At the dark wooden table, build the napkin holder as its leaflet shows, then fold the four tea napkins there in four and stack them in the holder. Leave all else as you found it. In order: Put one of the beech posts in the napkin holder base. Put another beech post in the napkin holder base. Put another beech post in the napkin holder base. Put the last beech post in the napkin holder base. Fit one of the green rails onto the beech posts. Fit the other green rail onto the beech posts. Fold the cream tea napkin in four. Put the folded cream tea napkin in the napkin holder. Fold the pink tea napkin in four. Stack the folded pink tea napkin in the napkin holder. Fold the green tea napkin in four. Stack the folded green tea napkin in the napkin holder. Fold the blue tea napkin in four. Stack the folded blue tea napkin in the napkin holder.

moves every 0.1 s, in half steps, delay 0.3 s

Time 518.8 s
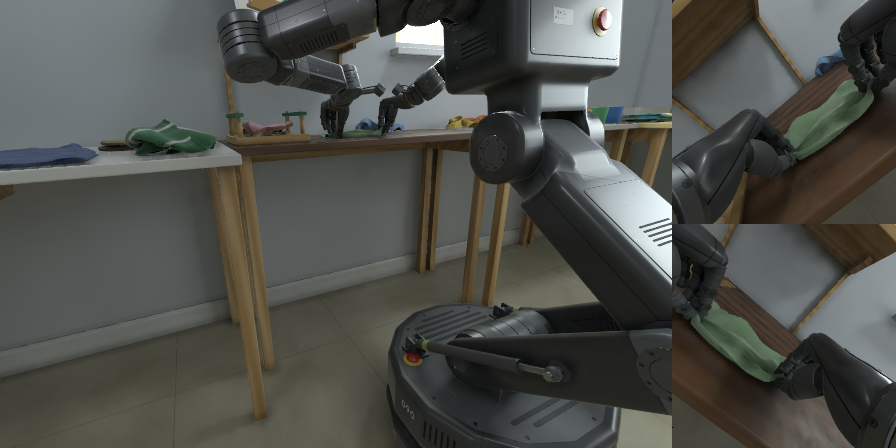C519 R544510537474589538450454573000t514537625i521551626m504552625r488549622l472551610e627436532 L505510519490588546519547414000t517465625i521450626m504450626r487451622l472449609e464468416

Ri500505500l501504500 L503498499t500504500i500494499m500495499r500495500
Ri500501500 Lt500501500i500499500m500499500
Ll501499500
Lr500499500
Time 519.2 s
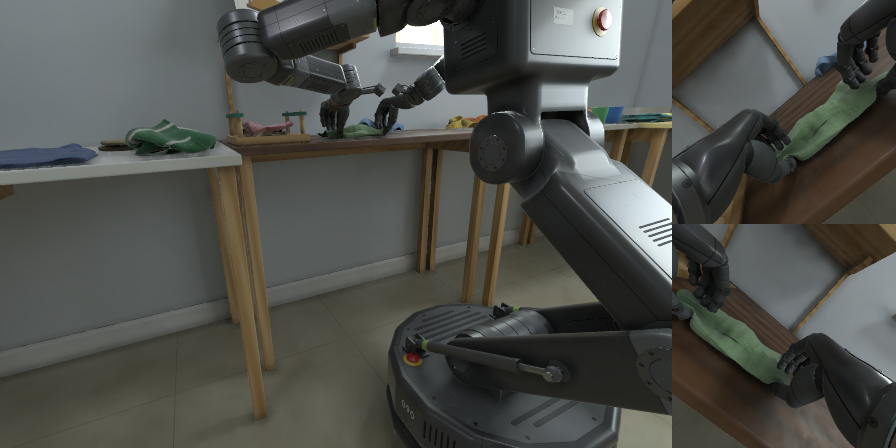C519 R544510537474589538450454573022t515528624i521566625m504566625r487566622l472566610e627436533 L505510519490588546519547414023t515472625i521434625m504434625r487436622l472433609e464468416

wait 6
R506490494500502500500t500495500i500505500m500505500r500505500l500506500 L507488492498500499500t500505500i500495500m500495500r500495500l500495500
R509482487498504499500t500493500i500507500m500507500r500507500l500507500 L510476482496502500500t500510500i500490500m500489500r500489500l500489500
R514470483498506499500 L513462480493506501500t500511500i500490500m500489500r500489500l500489500
R521460486496506498500 L513456480488512500500
R526456503493508496500 L510454490484522500500l500498500
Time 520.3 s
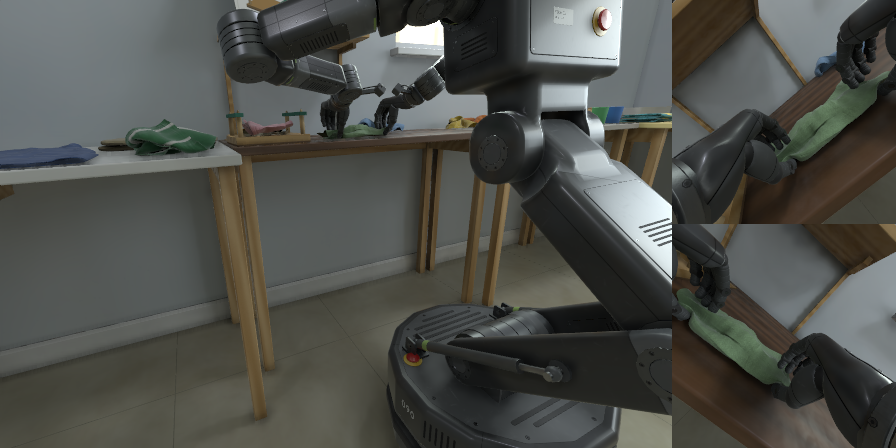C519 R544510536474589538450454573026t515526624i521567625m504567625r487568622l473570610e627436532 L506510519490588546519547414026t515473625i521433625m504433625r487433622l473430609e464468416

R530460516489508494500 L506458497482530499500i500499500
R531462526489506494500 L505462503482534499500
R532464529489504494500 L506462506482534499500
R531464531491506495500 L508462511482534499500
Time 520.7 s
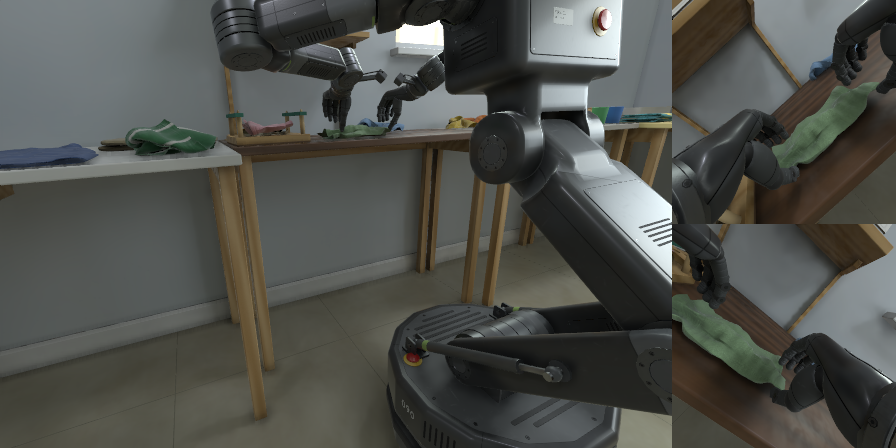C519 R547504534477590537452457576037t515521624i521573625m504573625r487574622l473575610e629431532 L508503516493591540513540409046t515484625i521423625m504423625r487422622l473420609e463462414

R531466531491506495500 L510466515482534499500
R532468533491506495500 L511476517486536501500
R533472536491504495500 L513484518488538505500
R534478539493504496500e543476492 L514490521490538506500
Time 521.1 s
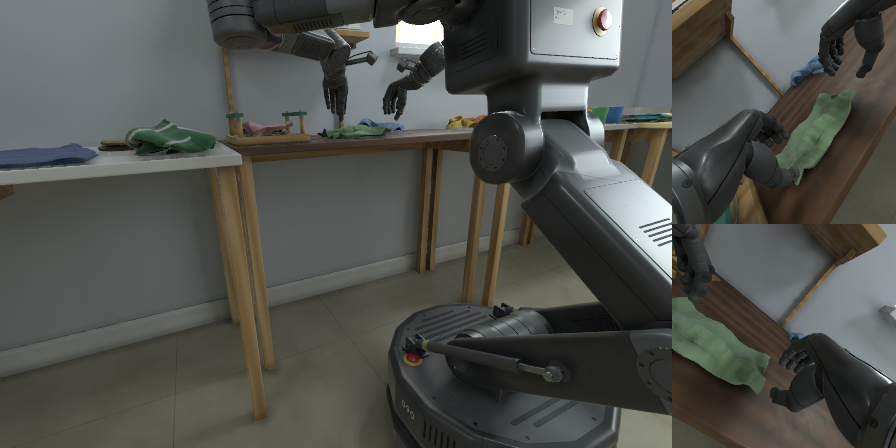C519 R553497539482593531454464581037t515521624i521573625m504573625r487574622l473575610e638424532 L509496516501596529492529405047t515484624i521423625m504422625r487422622l473420609e462454414

R533482541495504497500 L515494522492538507500e504484539
R533486543495504497500 L516498525493538505500
R533486543495502497500 L515496526493538505500
R533488543495502497500 L517500527492538507500
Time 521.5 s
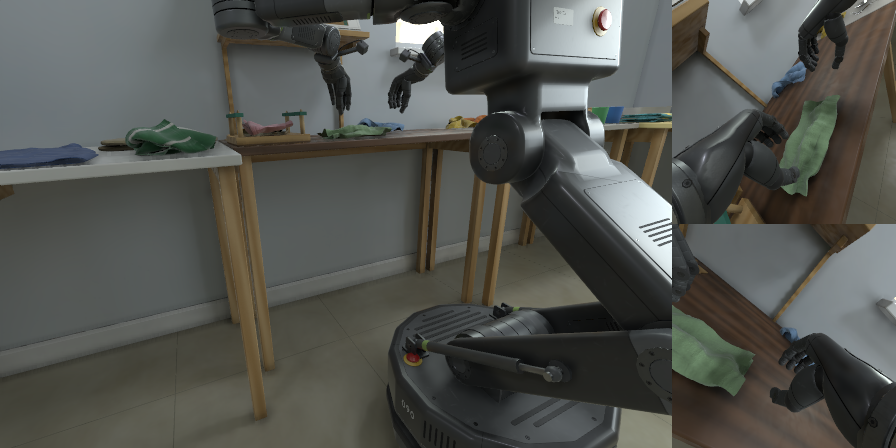C519 R559493546486595527455470584037t515521624i521573625m504573625r487574622l473575610e647420531 L511493520505598520469521407047t515484624i521423625m504422625r487422622l473420609e462450419

R533488543495504497500 L519500528492538507500
R532488542494504499500 L519500528492538507500
R533488541494504499500 L517498527492538507500
R532488542 L517500527492538507500
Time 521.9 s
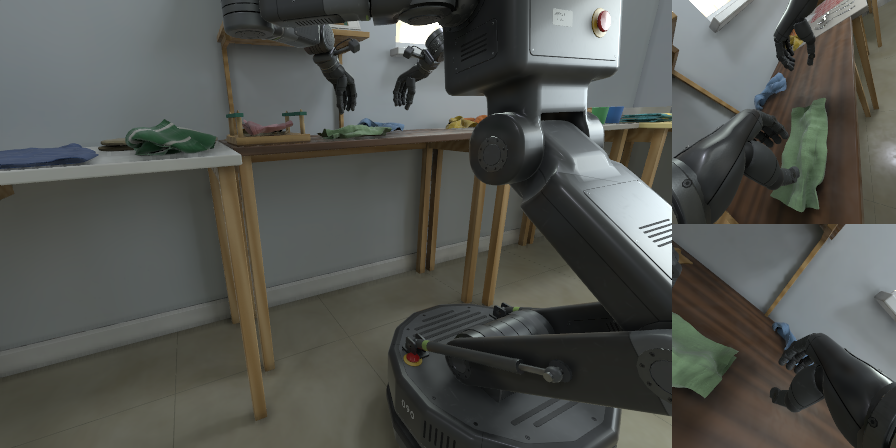C519 R565490554488597523456474586037t515521624i521573625m504573625r487574622l473575610e654418529 L513493525506599513446514417047t515484624i521423625m504422625r487422622l473420609e464449428

R532488542496502498500 L517500527493538508500
R532488542495502497500 L517500527493536505500
R531488540495504497500 L515498526493536505500e534496562
R526490532496504498500 L513498523494530506500
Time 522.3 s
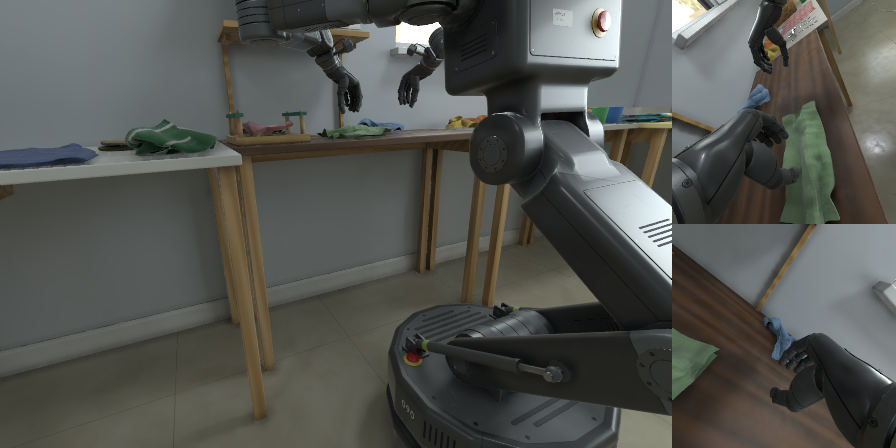C519 R570489563489597520458477588037t515521624i521573625m504573625r487574622l473575610e660418528 L516494530504600506427507432047t515484624i521423625m504422625r487422622l473420609e468450440

R519492524496502498500 L511498517497522505500
R511494513 L507498508498512504500
R504494505
hold
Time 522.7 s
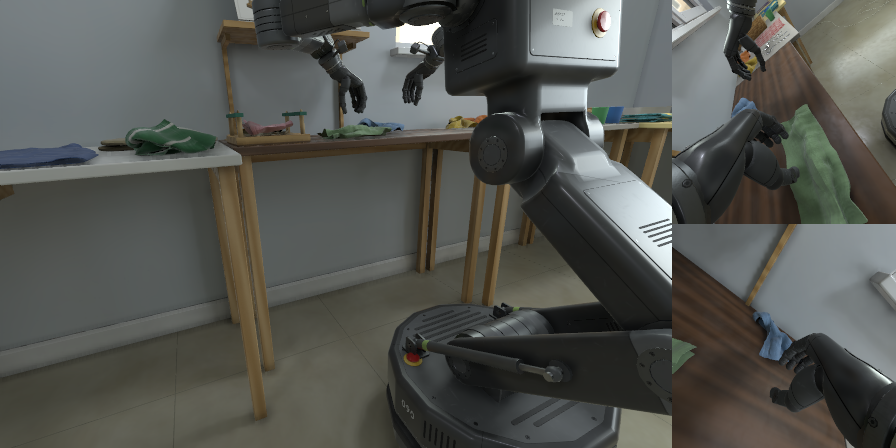C519 R576487570491598517460481589037t515521624i521573625m504573625r487574622l473575610e665418527 L519494535501600501413502451047t515484624i521423625m504422625r487422622l473420609e474450452

hold
hold
hold
hold
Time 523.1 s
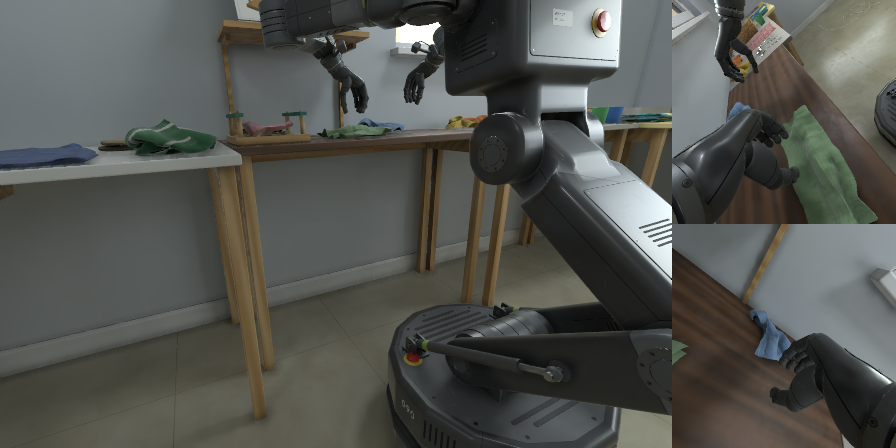C519 R577486572492598516460482590037t515521624i521573625m504573625r487574622l473575610e666418527 L520494537500600500410500456047t515484624i521423625m504422625r487422622l473420609e476450455

L500498496
hold
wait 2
L500510496
L500524496500502500500
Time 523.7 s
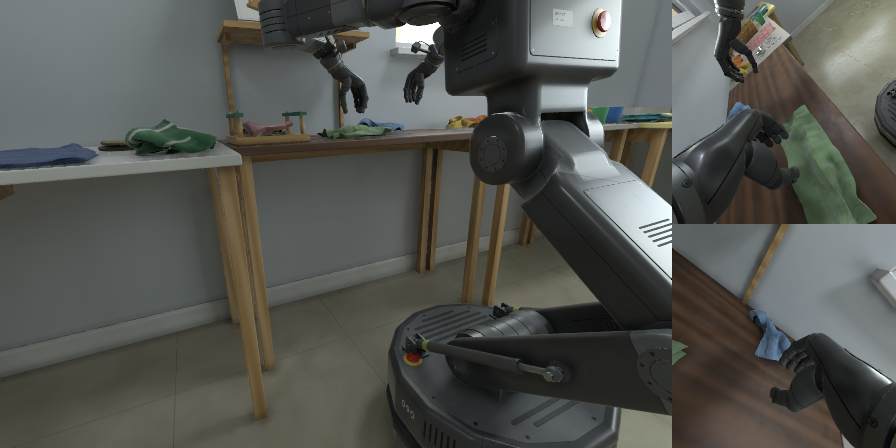C519 R577486572492598516460482590037t515521624i521573625m504573625r487574622l473575610e665418527 L519494536500600500410500455047t515484624i521423625m504422625r487422622l473420609e475450454

L501542494
L502550492500502500500
R501498498 L502548492500502500500
L501538494
L500518496
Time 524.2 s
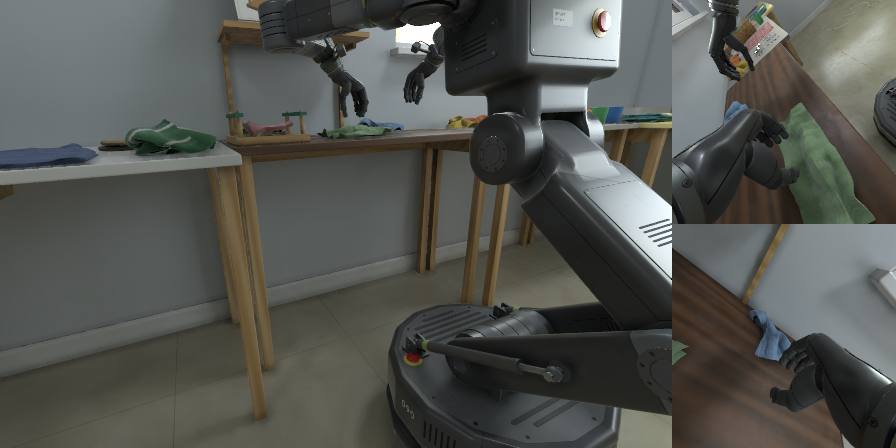C519 R577486572492598516460482590037t515521624i521573625m504573625r487574622l473575610e665418527 L519498536500600500410500456047t515484624i521423625m504422625r487422622l473420609e475452454

L502506496
hold
L501498498
hold
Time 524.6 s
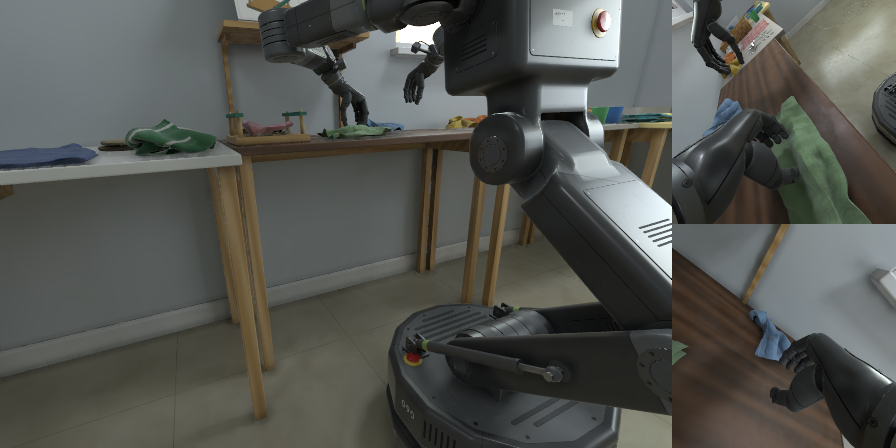C519 R577487572492598516460482590037t515521624i521573625m504573625r487574622l473575610e665418527 L520506535500600500410500457047t515484624i521423625m504422625r487422622l473420609e475456453

hold
L501502498
L501512498
L501524498499500502500
L501534498
L501536498
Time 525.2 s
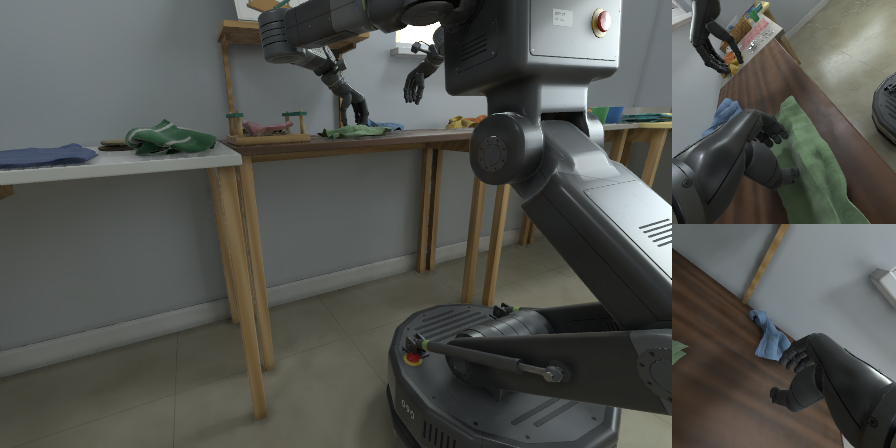C519 R577487572492598516460482590037t515521624i521573625m504573625r487574622l473575610e666418527 L520506535500600500410500457047t515484624i521423625m504422625r487422622l473420609e475456453

L501532498
L501522498
L499516497
L498514499
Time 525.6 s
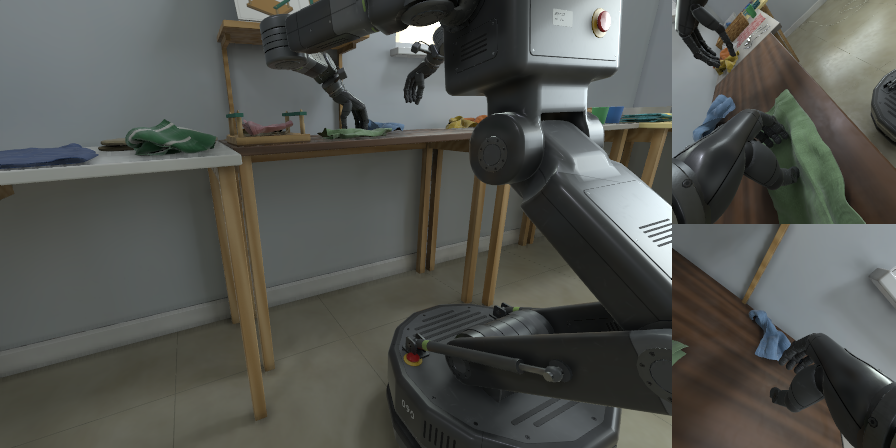C519 R577487572492598516460482590037t515521624i521573625m504573625r487574622l473575610e666418527 L520513535499600499410499457047t515484624i521423625m504422625r487422622l473420609e476459454

L498510499t500499500
Li500498501m500498501
L499508497
hold
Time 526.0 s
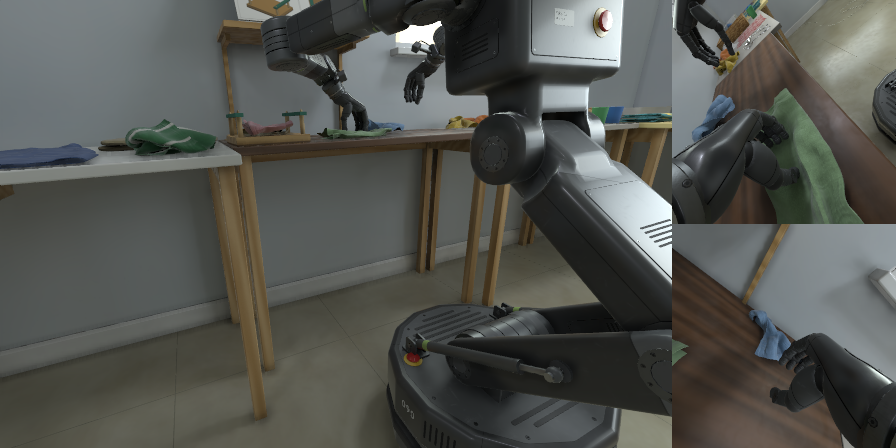C519 R578486572492598516460482590037t515521624i521573625m504573625r487574622l473575610e665418527 L520513535500600500410500457047t515485624i521423625m504423625r487422622l473420609e476460454

L499506497t500499500i499498500
Lt500499500i499497500
Lm500498501
hold
hold
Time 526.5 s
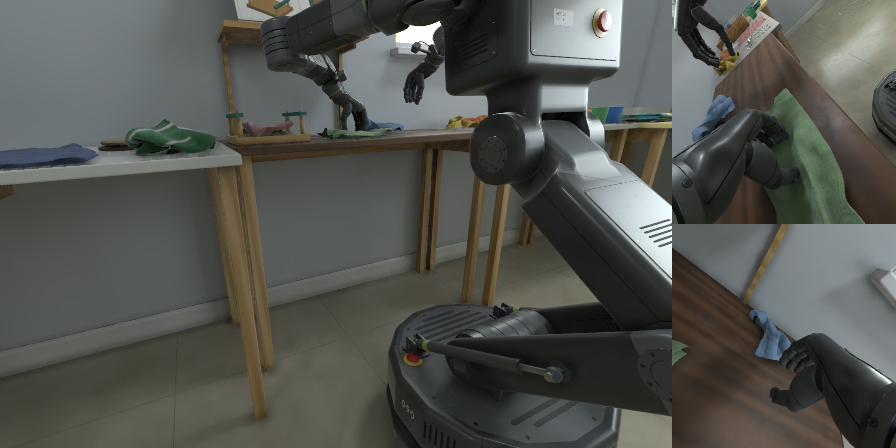C519 R577487572492598516460482590037t515521624i521573625m504573625r487574622l473575610e665418527 L520513535500600500410500457047t515484624i521423625m504423625r487422622l473420609e476460454

hold
L499506497m500497501
L499506497500500500500
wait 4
Li500499500
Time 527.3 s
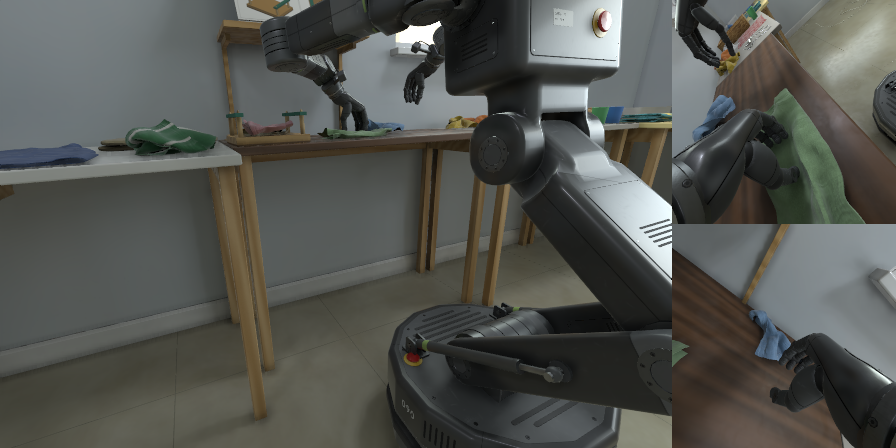C519 R577486572492598516460482590037t515521624i521573625m504573625r487574622l473575610e665418527 L520513535500600500410501457046t515483624i521422625m504422625r487422622l473420609e476461453

hold
Lt499499499
hold
Li501500500
Lt500496500i500504500m500504500r500505500l500504500
L501508498t500496501i500505500m500505500
Li500505500r500506500l500504500
Lt500497500i500505500m500505500r500506500l500504500
Lt500496500i500505500m500505500r500506500l500504500
Lt500496500i500505500m500505500r500506500l500504500
Lt500496500i500505500m500505500r500506500l500505500
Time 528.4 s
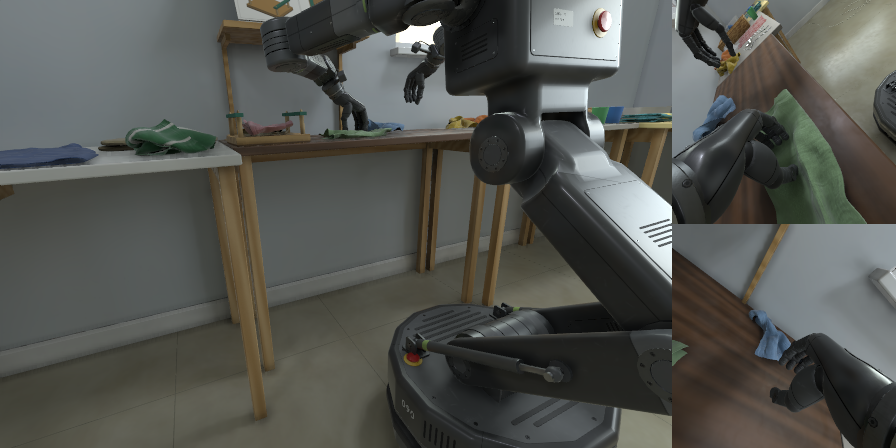C519 R578486572492598516460482590037t515521624i521573625m504573625r487574622l473575610e665418527 L520513535501600501410501457040t515481624i521425625m504426625r487427622l473424609e476461453

Lt500495500i500505500m500505500r500506500l500505500
Lt500495500i500505500m500505500r500506500l500505500
L498508495t501495500i500506500m500505500r500506500l500505500
Lt501494500i500506500m500505500r500506500l500505500
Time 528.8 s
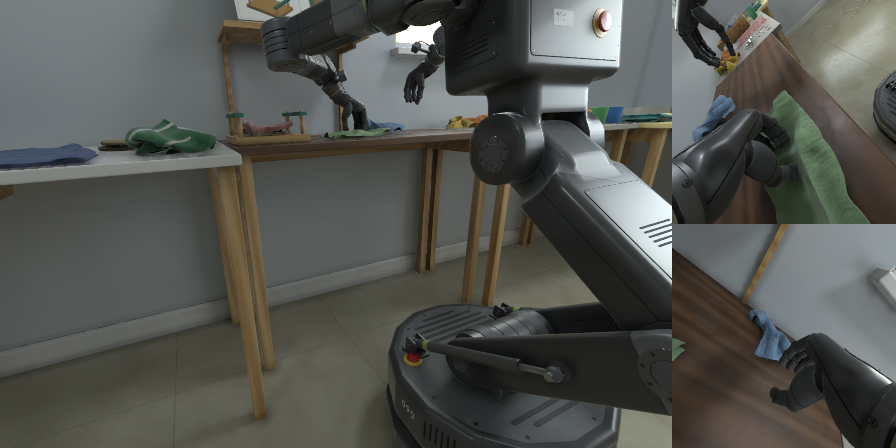C519 R578486572492598516460482590037t515521624i521573625m504573625r487574622l473575610e665418527 L520513535500600500410501457033t515478624i521430625m504432625r487435622l472429609e476461454

Lt501494500i500506500m500505500r500506500l500506500
L497508496t500494500i500506500m500505500r500506499l500506500
Lt500495500i500507500m500505500r500506499l500506500
Lt500494500i500507500m500505500r500506500l500506500
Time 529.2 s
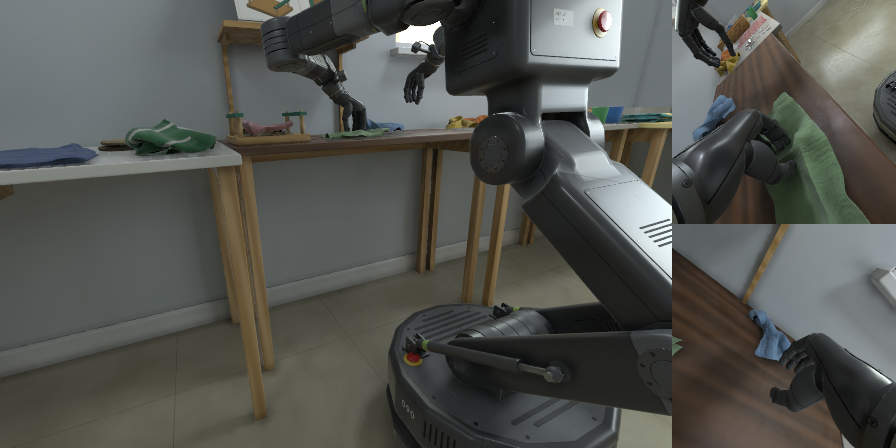C519 R578487572492598516460482590037t515521624i521573625m504573625r487574622l473575610e665418527 L520513535501600500410501457023t515474625i521435626m504438625r487442622l472436609e476461453

Lt500494500i500508500m500505500r500505500l500506500
Lt500493500i500502499m500506500l501506500
Lt500493499m500506499l501506500
Lm500507499
